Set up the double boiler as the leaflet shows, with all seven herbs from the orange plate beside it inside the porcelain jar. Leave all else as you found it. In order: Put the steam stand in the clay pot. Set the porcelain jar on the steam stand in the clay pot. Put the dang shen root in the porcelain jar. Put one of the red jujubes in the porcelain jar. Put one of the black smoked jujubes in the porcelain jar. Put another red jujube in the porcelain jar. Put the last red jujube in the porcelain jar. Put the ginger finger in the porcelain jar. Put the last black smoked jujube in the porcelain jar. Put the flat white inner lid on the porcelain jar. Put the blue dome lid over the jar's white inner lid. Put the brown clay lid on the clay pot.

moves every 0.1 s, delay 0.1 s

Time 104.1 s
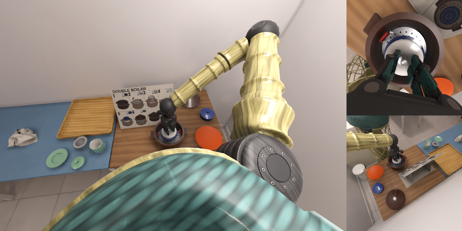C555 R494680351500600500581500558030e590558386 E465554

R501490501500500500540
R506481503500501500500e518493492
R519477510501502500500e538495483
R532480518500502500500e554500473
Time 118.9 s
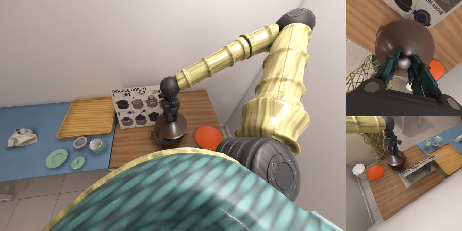C555 R495653352501600500590499544032e603546378 E465554

R496528498e483508511
R500520499e492508506
R500508499
hold
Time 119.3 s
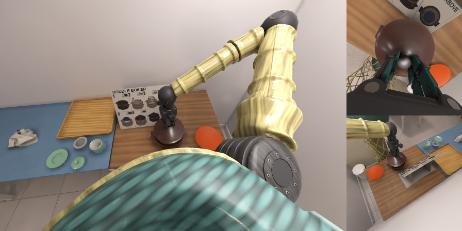C555 R494662351500600500590500544032e598549381 E465554

R499498498
hold
hold
hold
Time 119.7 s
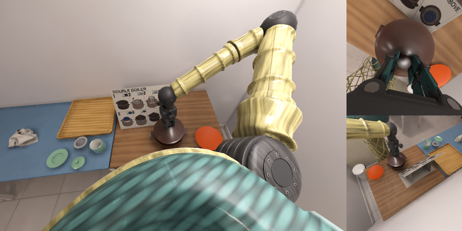C555 R494662351500600500590500544032e597549381 E465554

hold
hold
hold
R500502499
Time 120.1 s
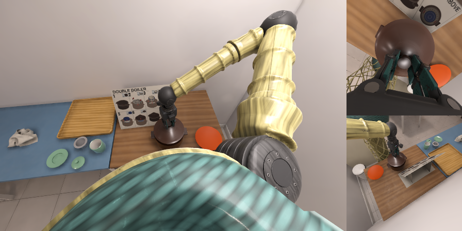C555 R494662351500600500590500544032e597549381 E465554

R501506498
R501508498
R500508498
R500509499
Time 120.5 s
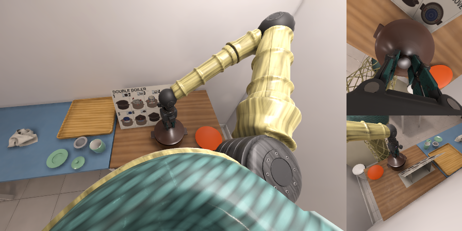C555 R494666351500600500590500544032e596551382 E465554

R500511499500500500518
R500507499
hold
hold
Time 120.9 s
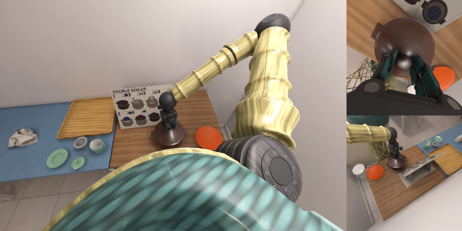C555 R494669351500600500590500544050e595552383 E465554

hold
hold
R499489500500500500540
R501476501500500500540e512494492
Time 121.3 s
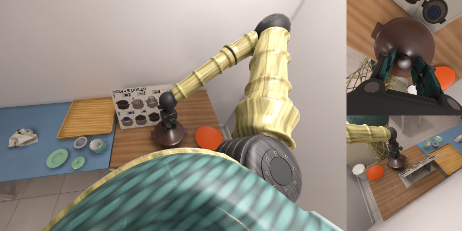C555 R494667351500600500590500544061e595551383 E465554

R505464503500500500540e524489487
R511458507500500500527e534490481
R521461515e546498474
R531470521e555512467
